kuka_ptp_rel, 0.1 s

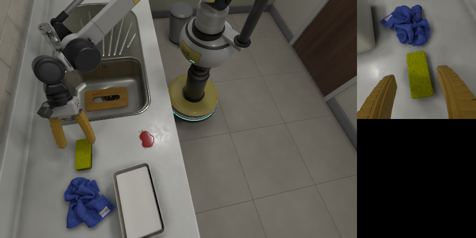R joints 0 64 111 30 72 -62, 870 122 944, 31 48 -82, 84 -54 0, 75. Torso joints 115. Camera 791 478 1585, -35 -26 -90, -72 69 8

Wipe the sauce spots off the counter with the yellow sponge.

PTP_REL {A1 -0.25, A2 0.94, A3 0.11, A4 -0.04, A5 -0.16, A6 0.21}
GRIP(75.1)
